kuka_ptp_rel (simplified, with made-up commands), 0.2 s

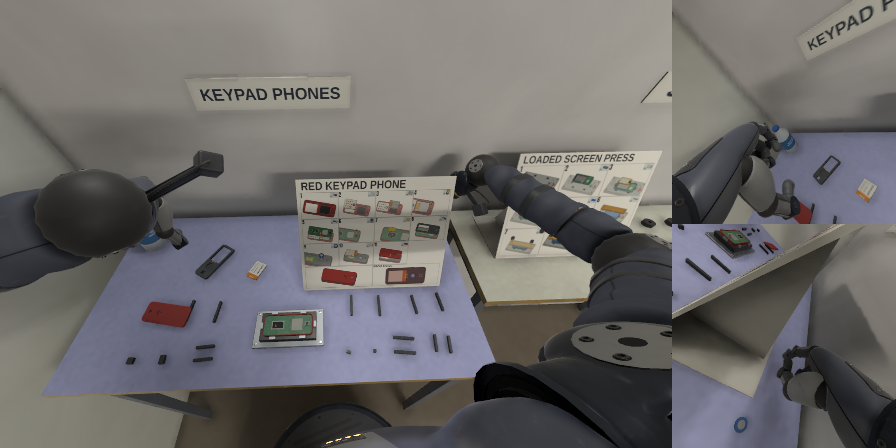R joints 36 63 -42 75 105 -64 -75, 527 -415 36, 8 -2 -100, 39 92 1, 0, tips 33 78 94, 29 110 122, 5 40 64, -10 38 59, -22 37 54. L joints 85 39 -74 134 44 -115 102, 480 140 284, 25 0 -97, -89 -39 -23, 28, tips 16 -17 107, 16 -77 108, 6 -44 74, -10 -40 66, -22 -39 59. Torso joints 698. Base. Head -19 49. Camera 124 -25 607, 62 -21 -75, -32 -95 0

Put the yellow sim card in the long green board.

R: PTP_REL {A1 -1.34, A2 0.37, A3 0.93, A4 0.93, A5 0.29, A6 2.23, A7 -2.53}
L: GRIP(28.0)
